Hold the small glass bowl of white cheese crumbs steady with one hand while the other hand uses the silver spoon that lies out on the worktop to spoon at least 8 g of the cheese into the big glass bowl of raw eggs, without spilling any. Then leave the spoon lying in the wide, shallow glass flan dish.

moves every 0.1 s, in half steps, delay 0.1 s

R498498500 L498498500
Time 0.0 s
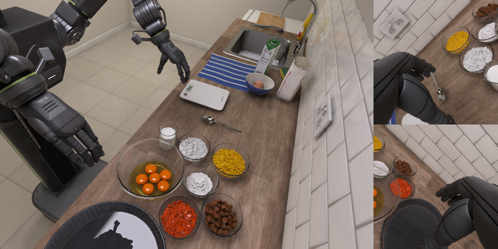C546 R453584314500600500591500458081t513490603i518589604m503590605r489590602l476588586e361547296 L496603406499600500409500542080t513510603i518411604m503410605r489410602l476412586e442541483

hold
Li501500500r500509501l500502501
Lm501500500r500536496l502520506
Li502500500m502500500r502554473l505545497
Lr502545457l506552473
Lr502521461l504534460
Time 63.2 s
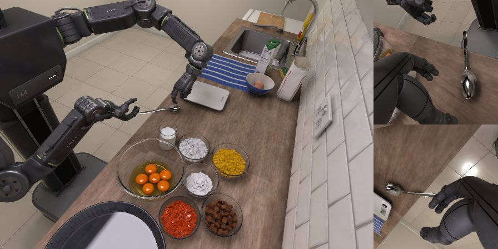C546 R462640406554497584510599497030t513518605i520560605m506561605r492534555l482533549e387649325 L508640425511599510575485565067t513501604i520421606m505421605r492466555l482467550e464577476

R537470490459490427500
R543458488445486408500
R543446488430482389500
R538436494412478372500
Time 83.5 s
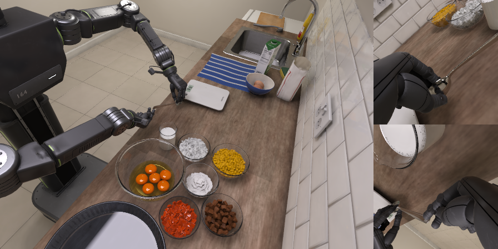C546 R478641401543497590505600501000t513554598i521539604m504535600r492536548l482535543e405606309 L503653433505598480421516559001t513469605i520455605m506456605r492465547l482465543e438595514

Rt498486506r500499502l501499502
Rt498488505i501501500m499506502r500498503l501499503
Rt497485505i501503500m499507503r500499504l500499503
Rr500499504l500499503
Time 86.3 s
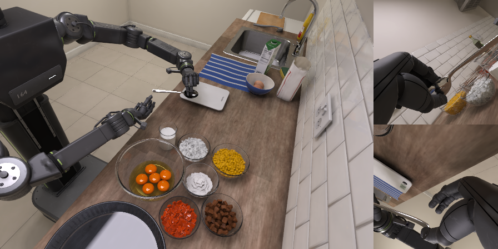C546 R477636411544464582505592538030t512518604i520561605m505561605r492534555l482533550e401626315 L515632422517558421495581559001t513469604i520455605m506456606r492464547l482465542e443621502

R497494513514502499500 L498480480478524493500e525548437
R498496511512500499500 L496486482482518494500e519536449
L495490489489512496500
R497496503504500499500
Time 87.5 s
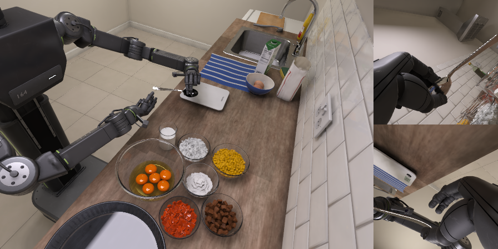C546 R479635416543460580508591541030t512518604i520561605m505561605r492534555l482533550e403627319 L514629419507546412508588547001t513469604i520455605m506455606r492464547l482465542e446628493

R512488526
R511488522496500499500
R509488521
R506488517 Lt502487495
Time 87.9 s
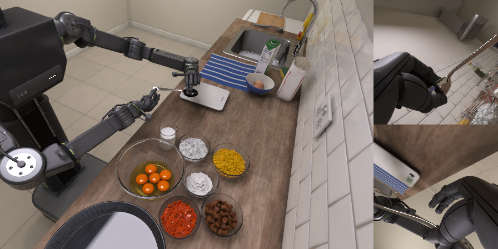C546 R481633420543462582509592538030t512518604i520561605m505561605r492534555l482533550e407623322 L514629419507546412508588547001t513469604i520455605m506455606r492464547l482465542e446628493

R503490516 Lm498506496
hold
hold
R498498500 Lm500505498
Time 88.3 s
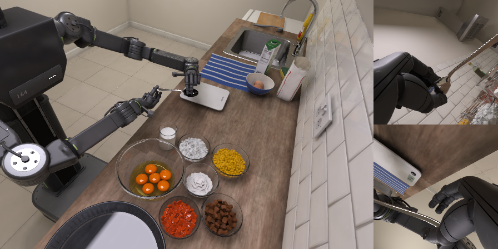C546 R482632422543462582509592538030t512518604i520561605m505561605r492534555l482533550e409622323 L514629419507546412508588547001t513469604i520455606m504456605r492464547l482465542e446628493

hold
hold
hold
R496496499
R495496497t501503500i500497500m500498500
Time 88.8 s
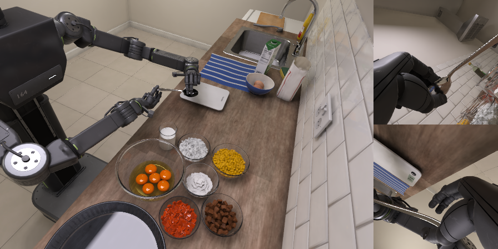C546 R482632422543462582509592538030t512518604i520561605m505561605r492534555l482533550e409622323 L514629419507546412508588547001t513469604i520455606m505455605r492464547l482465542e446628493

Rt501505500i500495500m500496500
R495496497i500495500
Rt500504500i500494500m500496500
Rt500504500i500494500m500496500
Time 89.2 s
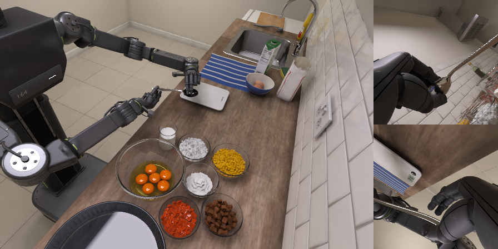C546 R482632422543462582509592538021t513523604i520556605m505557605r492534555l482533550e409622323 L514629419507546412508588547001t513469604i520455606m505455605r492464547l482465542e446628493

Ri500494500m500496500
Rt500504500i500494500m500496500
Rt500504500i500494500m500496500
Rt500504500i500494500m500496500
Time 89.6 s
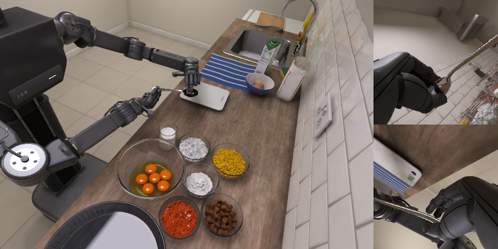C546 R482632422543462582509592538010t513527604i520548606m505552605r492534555l482533550e409622323 L514629419507546412508588547001t513469604i520455606m505455605r492464547l482465542e446628493

Rt500504500i500494499m500496500
Rt500504500m500496500
Rt500504500m500496500
Ri499500500m500496500
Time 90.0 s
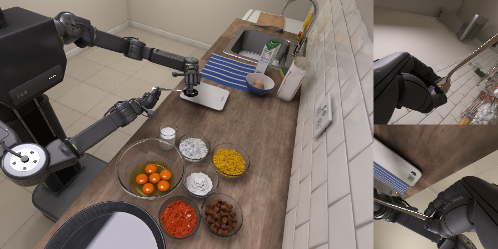C546 R482632422543462582509592538001t513531605i521543605m505547605r492534555l482533550e409622323 L514629419507546412508588547001t513469604i520455606m505455605r492464547l482465542e446628493

Rt500499500m500496500
Rt500503499i499499500m500500499
Rt500508498i499496499m500499499r500500499l501500499
Rt501513496i499495498m500497498r500500497l501500498
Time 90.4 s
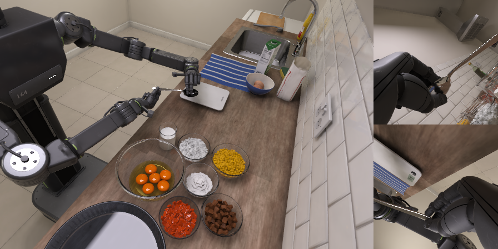C546 R482632422543462582509592538000t513532605i520544606m505545605r492534555l482533550e409622323 L514629419507546412508588547001t513469604i520455606m505455605r492464547l482465542e446628493

Rt501511496
Ri498493498m500495498l501500498
Rt501514494i498491496m499493496r500500498l500500498 Lt502482493i498507497m499509496
Rt502517492i497489495m499491495r500500498 Lt502481492i498508496
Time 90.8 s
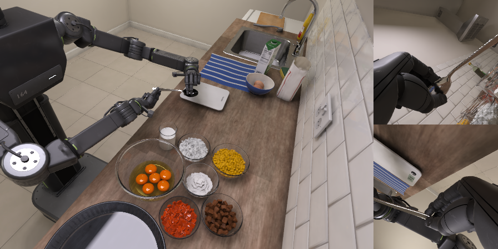C546 R482632422543462582509592538000t513534604i520543606m505545605r492534552l483533548e409622323 L514629419507546412508588547001t513469604i520455605m505455605r492464547l482465542e446628493

Rt502518492m499492496r500500498l500500498
Rr500500498
Rr500500498l500501498 Lt501490497i499504499m500504498
Lt500501500i500500501m501500500
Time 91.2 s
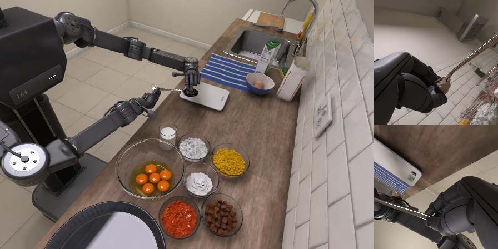C546 R482632422543462582509592538000t513534604i520543605m505544604r492534550l482533545e409622323 L514629419507546412508588547001t513469604i520455605m505455605r492464547l482465542e446628493

Rr500501498l500501498 Li500499500m500499500
Lt500501500i500498500m500498500
L498498498t500501500m500498500
Lt500502500i500497500m500497500
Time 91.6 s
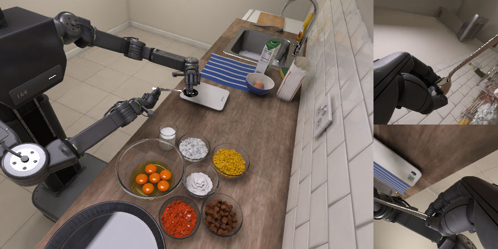C546 R482632422543462582509592538000t513534604i519543605m504544604r492535548l482534544e409622323 L514629419507546412508588547005t513471605i520453605m505453606r492464547l482465542e446628493

Rr499501499l500501499 Lt500509500i500491500m500490500r500500502l500501502
Lt500514500i500486500m500485500r500501503l500502504
Lt500516500i500483500m500483500r500502506l500501503
Ll501501505
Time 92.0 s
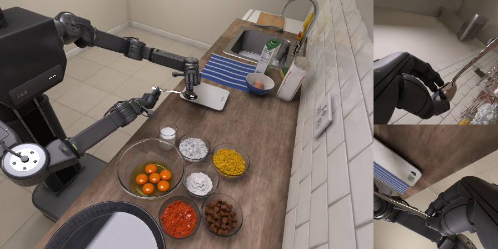C546 R482632422543462582509592538000t513534604i520543605m504543604r491536547l482535543e409622323 L514629419507546412508588547031t512484605i520440605m505439606r492465550l482467545e447628493

Lr500500503
Lt500501500r500500503
Ri497488495m500494497r500501500 Lr500500502
Ll500500501
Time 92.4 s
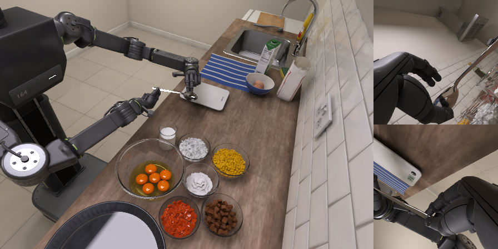C546 R482632422543462582509592538000t513534604i519544605m505543604r491536547l482535543e409622323 L514629419507546412508588547043t512489605i520434605m505433606r492466554l482467549e447628493

Lr500500501
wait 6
Rt501517493
hold
hold
L497498503
L497500507
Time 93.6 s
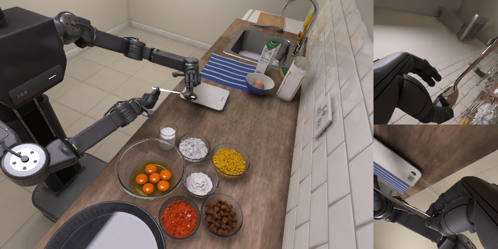C546 R482632422543462582509592538000t513534604i518543606m505543604r491536547l482535543e409622323 L514629419507546412508588547043t512489605i520434605m505433606r492466555l482467550e447628493

L497502513e497510495
L496504519e495514495
L497504523e493514495
L496502528t500497500i500503500m500503500e494510499
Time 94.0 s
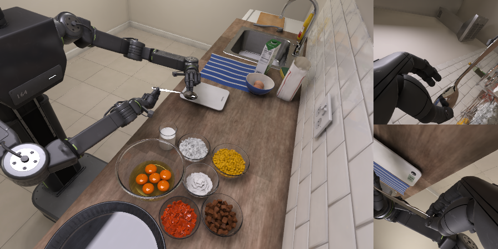C546 R482632422543462582509592538000t513534604i518544606m505543604r491536547l482535543e409622323 L514629421507546412508588547042t512489605i520434605m505433606r492466555l482467550e446629493

R498498498498500498500 L497496531t500496500i500502500m500502500e494508499
R498496498492500500500t500518493m500496498 L496490538t501491499i500504500m500505499r500500499l500500499e494506501
R499496496486500501500 L504488538506500501500t500496500i500504500m500505500r500500501l500500501e502496500
R499494494480500502500 L518484533512500499500t500496500i500505500m500505500e515482495
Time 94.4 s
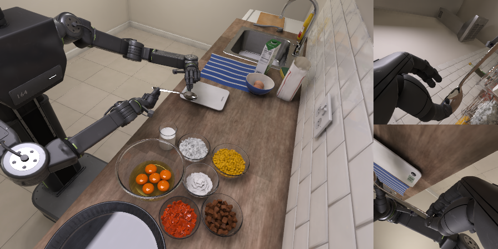C546 R482632421543465583509593535000t513534604i518544606m505543604r491536547l482535543e410619322 L515629427507547412508588547032t513482604i520438605m505438605r492466555l482467549e444630494

R500494492476500503500 L538484522520500498500t500497500i500505500m500505500r500500501l500500501e535464482
R502494491474500502500 L553482515528500496500t500495499i500503499m500502499r500500499l500500499
R502494491472500502500 L555484508530500495500t501488497i500506499m500505498r500500497l500500498
R502494491472500502500e520426506 L548486506526500496500t499500500i500501500m500501500r500500499l501500500
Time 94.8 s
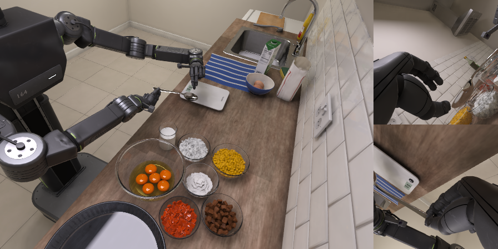C546 R483632420544477587508597522000t513534604i518544606m505543604r491536547l482535543e413608321 L522627430507557418509581557021t513477604i520443605m505443604r492466555l482467550e451624490

R501492494472500504500 L530488504518498498500t500496499i500503500m500503500l501500500
R499492494474500504500 Lt499505501i500498500m500499501r500500502l500500501
R499494496478500503500 Lt500503501r500500501
R499496496482500502500t499518492i498487494
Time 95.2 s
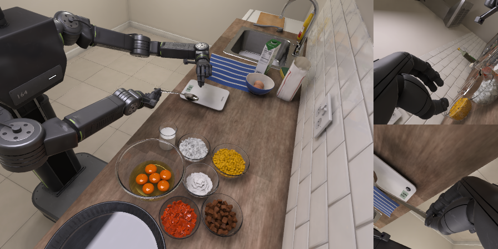C546 R483632420544491589505600508000t513534604i518544606m505543604r491536547l482535543e416597322 L526626431508563423509577564021t513477604i520443605m505444605r492466555l482467550e454620488

L498498498i500500501
hold
Ri502485493m500497498
R496498499
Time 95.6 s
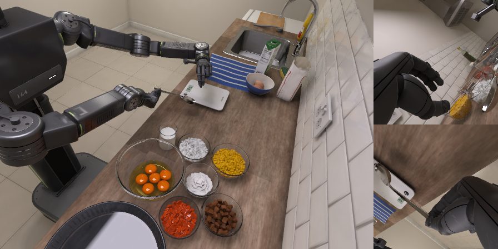C546 R484632419544495590505600503000t512534604i514544605m505542604r491536547l482535543e416595323 L526626431508563423509577564023t513479604i520443606m505443605r492466555l482467550e454620488

hold
Rt498518492i497490496
R496498499t500518492i497494498m499493497
hold
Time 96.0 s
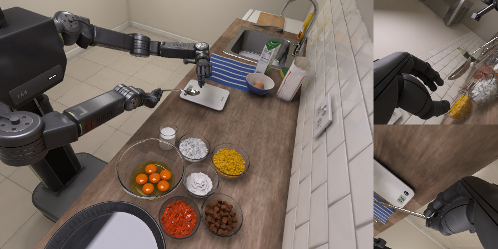C546 R484632419544495590505600503000t511534604i520543605m505544605r491536547l482535543e416595323 L526626431508563423509577564023t513479605i520443606m505443605r492466555l482467550e454620488

R497496497502502502500i497491496m499494497
R499492494503506505500
R502484491508514510500
R505478487512520516500t501517493i497489495m500495498
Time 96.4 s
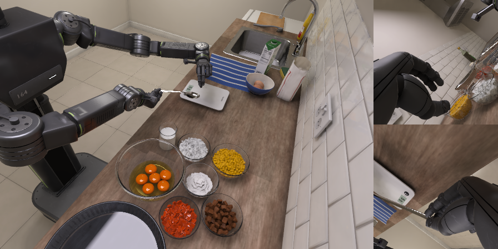C546 R484631419547495588502600505000t511534604i520543606m505543604r491536547l482535543e416594323 L526626431508563423509577564023t513479605i520443606m505443605r492466555l482467550e454620488

R509472484517526521500
R512470479520530524500
R512468479520532524500
R512468479520532526500
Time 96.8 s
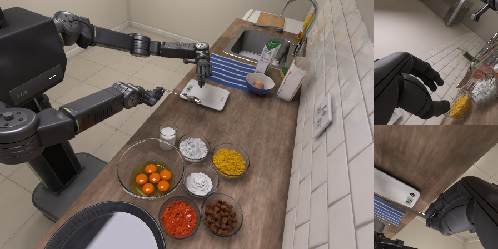C546 R487627415560494579491599515000t511534604i519543605m505544605r491536547l482535543e415590322 L526626431508563423509577564023t513479605i520443606m505443605r492466555l482467550e454620488

R512466479520532526500
R512466479520532526500t502518493i498488495 L495498497
R512466479520532524500 L495500489502502500500
R512468479520532524500 L494502475504502501500
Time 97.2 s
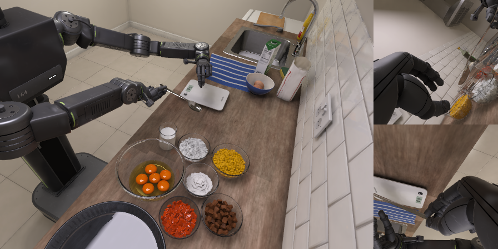C546 R490622412574495567481594528000t512533605i522541605m505544605r491536547l482535543e415585321 L526626431508563423509576564023t513479605i520443606m505443605r492466555l482467550e454620487

R512468479520532526500t502519492i495494497e499470504 L492506453509504504500
R512468479520532526500 L491510430512504506500
R512466481520532526500 L487514415514504507500
R512466481520532526500t504518492i497489495 L487516405516504507500
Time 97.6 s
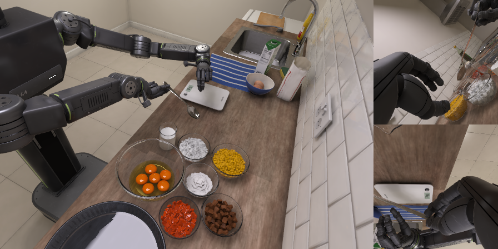C546 R493617408585500552474587542000t512534604i520544606m505544605r491536547l482535543e414580321 L525628422505568426508573568023t513479605i520443606m505443605r492466555l482467550e456621484

R514464480520532524500 L486516401516506509500
R514466480520532524500 L488516400518506508500
R514468479520530524500i494491496m499494497 L488516400516506509500
R516472478522528524500 L488518402516506507500
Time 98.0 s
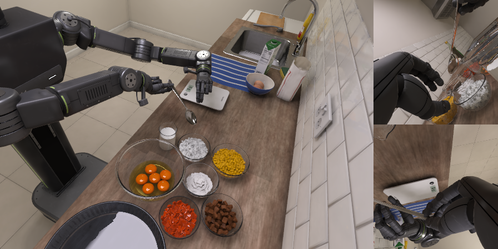C546 R495613405592507539471579554000t513534604i523541605m505544605r491536547l482535543e414577322 L524631408499573432507568573023t513479605i520443606m505443605r492466555l482467550e458621478

R521482473526526523500 L488520410513504505500e520492442
R524490472529524520500i497488494 L488524421511504504500e515494447
R526498470531524518500i497486494m501496498 L490528437
R526500472530520516500 L491530451
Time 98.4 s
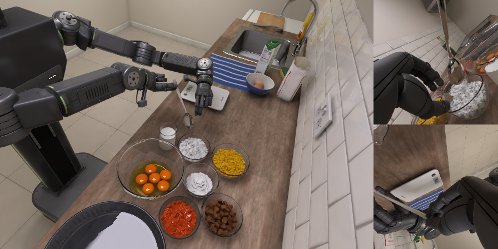C546 R500610400595515526471565570000t512534604i522542605m504544605r491536547l482535543e414578321 L523635393495578438507562578023t513479605i520443606m505443605r492466555l482467550e462620468

R521502475523516513500i495490495m500494497 L492526465
R516502480518512508500 L493520477
L495512485
Rt505518492i496489495
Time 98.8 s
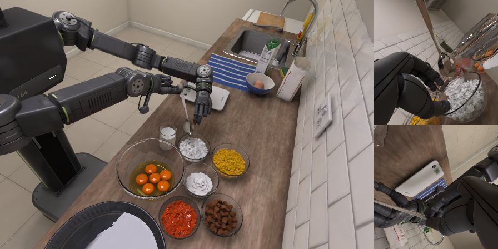C546 R504611396596518520473554580000t512534604i520543605m505544605r491536547l482535543e414581320 L522639389494579438507562578023t513479605i520443606m505443605r492466555l482467550e462622465

hold
hold
R497500497495496505500
R497502495492492508500 L496498499t500499500m500501500
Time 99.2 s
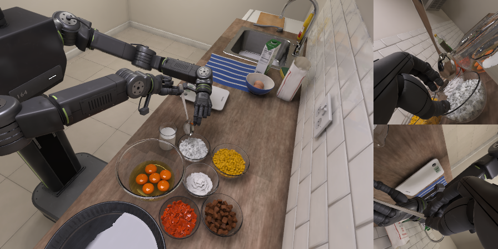C546 R504611396596519520473554580000t513534604i522542605m505544605r491536547l482535543e414581320 L522640388495579438507562578023t513479605i520443606m505443605r492466555l482467550e462622464

R498504492486488511500 L495506497
R496504493486488511500 L494516493
R497502495490490508500 L493528489
L495538485t500499500i500502500
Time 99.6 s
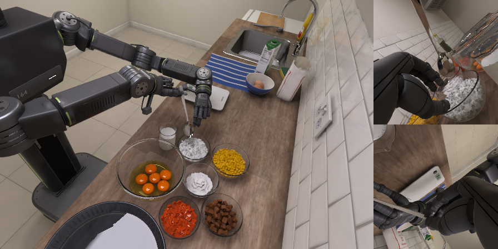C546 R504612395593526524465557574000t513534604i523542605m505544605r491536547l482535543e415583321 L522642388495579438507562578021t513478605i520443606m505444605r492466555l482467550e461623463

L495540485i500501500
R496498499i494488494 L495538485
L495534487
L495530487
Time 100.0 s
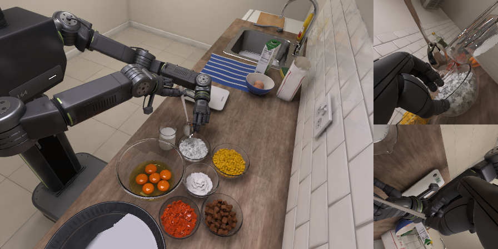C546 R504612395593527525463558573000t513534604i517543605m504543605r491536547l482535543e415583322 L522648385495578438507562578020t513477604i520444606m505444605r492466555l482467550e461625460

L496526491
Rt504518493i501485493m500497498 L494520491
hold
L495504497
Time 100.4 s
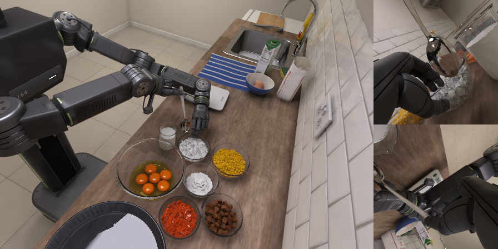C546 R504612395593527525463558573000t515534604i516544605m505542604r491536547l482535543e415583322 L521652384494579438507562578020t513477604i520444606m505444605r492466555l482467550e461626458

Rt501518492
hold
hold
Lt500495500i500506500m500504500
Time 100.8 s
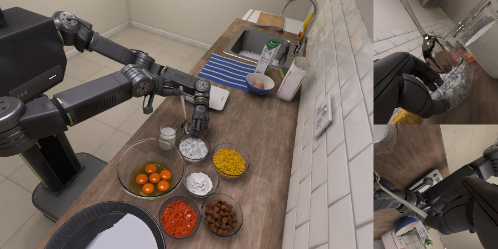C546 R504612395593527525463558573000t514534604i517544605m505542604r491536547l482535543e415583322 L521653384495579438507562578020t513477604i520444606m505444605r492466555l482467550e461626458

hold
Rt500517493i499485493 Lt500495500i500507499m500504500
Lt500495500i500507499m500505500
Lt500496500i500506500
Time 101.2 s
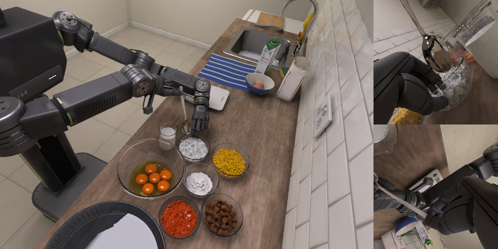C546 R504612395593527525463558573000t514534605i520543605m505543604r491536547l482535543e415583322 L522653384495579438507562578008t513471605i520452605m505449605r492466555l482467550e461626458

Ri497488494 Lt500496500i500501500m500505500
Lt500495500i500499500m500505500
Rt500518492i495490496 Lt500495500m500505500
Rt501519492i495493497 Lt500498499i499504499m500501499
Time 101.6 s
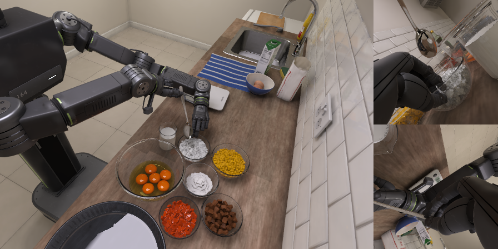C546 R504612395593527525463558573000t513533605i522541605m505544605r491536547l482535543e415583322 L522653384495579438507562578003t513468605i520452606m505453606r492466555l482467550e461626458

Ri495491496m500494497 Lt500494497i499506498m500503497r500500499l500500499
Rt501517493i497487494 Lt501490495i499508497m500505496r500500497l501500498
Lt501488496i499507498m500506497
Lt501489496l501499498
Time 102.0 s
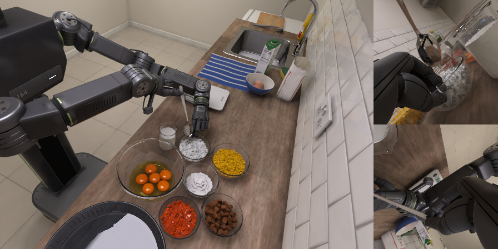C546 R504612395593527525463558573000t512534604i518543606m505543604r491536547l482535543e415583322 L522653384495579438507562578001t513467604i520454605m506454604r492466553l482467548e461626458

Lm499505498r500500498l501500498
Ri499486493m500496498 Lr500500498
Lr500500498l500500498
hold
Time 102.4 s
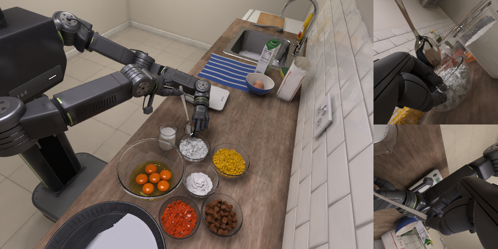C546 R504612395593527525463558573000t512534604i519542605m505544604r491536547l482535543e415583322 L522653384495579438507562578000t513467604i520454606m505454605r492466551l483467546e461626458

Ri498488494 Lr500500498l500500498
R496500499
R498508498498502500500
R498518498496506501500 Lr500499498l500499499
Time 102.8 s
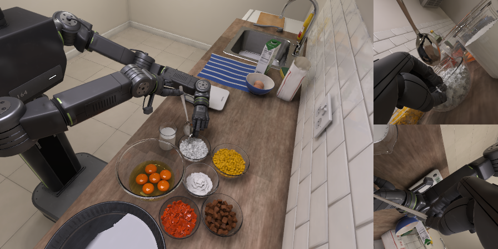C546 R504612395593527525464558573000t512534604i517543605m506544605r491536547l482535543e415583322 L522653384495579438507562578000t513467604i520454606m505454605r492466549l482467545e461626458

R499530496
R499542494498508500500
R500546492500506502500
R502548489
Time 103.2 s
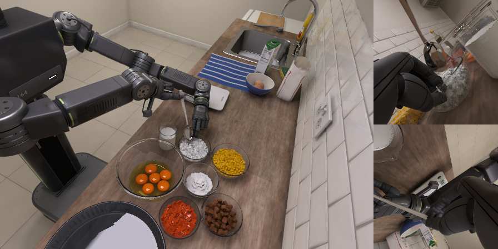C546 R504617395594528522466559573000t512534604i517543605m506544605r491536547l482535543e415583322 L522653384495579438507562578000t513467604i520454606m505454605r492466548l482466544e461626458

R506542488 Lr499499499l500499499
R506538488496502499500
R507534492491504498500
R507534494485504497500e508494519
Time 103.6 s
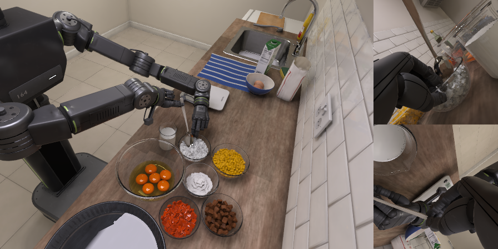C546 R506625393594528520467559573000t511534604i517543605m506544605r491536547l482535543e416587322 L522653384495579438507562578000t513467604i520454606m505454605r491465547l482465543e461626458

R506536499481504496500t504518493m499494498
R505536503476504495500
R505536505474504494500
R503536505472504494500
